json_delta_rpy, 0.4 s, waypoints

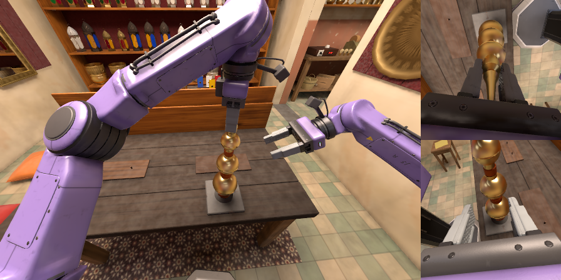R 458 -163 321, -7 86 -50, 100 8 0, 57. L 453 -32 404, 0 0 -100, -98 19 0, 29. Base. Head 4 41. Camera 134 5 622, 75 5 -66, 7 -100 0

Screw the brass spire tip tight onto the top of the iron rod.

{"right": {"position": {"x": 0.1, "y": 0.0, "z": -0.1}}, "left": {"position": {"x": 1.2, "y": -1.0, "z": -0.1}, "rotation": {"roll": -0.5, "pitch": -0.1, "yaw": -20.5}, "grip": 0.00}, "head": {"pan": -0.1, "tilt": 0.0}}
